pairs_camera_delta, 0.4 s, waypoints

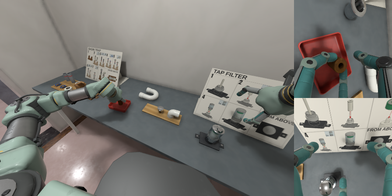R 428 33 395, 30 25 92, 47 80 -37, 109, tips 0 -63 146, 54 31 147, -54 31 146. L -188 2 673, 2 21 98, 3 -98 21, 37, tips 0 34 147, 20 -11 147, -20 -11 146. Base. Head 15 40. Camera 502, 0 -76 -64

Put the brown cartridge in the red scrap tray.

R: position x=+0 y=+0 z=+0 grip=+1 thumb thumb_x=+0 thumb_y=+1 thumb_z=+0 index index_x=+1 index_y=+0 index_z=+0 middle middle_x=+0 middle_y=+0 middle_z=+0 | L: position x=-1 y=+11 z=+9 grip=-15 thumb thumb_x=+0 thumb_y=+0 thumb_z=+0 index index_x=-8 index_y=+1 index_z=-3 middle middle_x=+8 middle_y=+1 middle_z=-3 | base forward=+0 left=+0 turn_left=+0.0
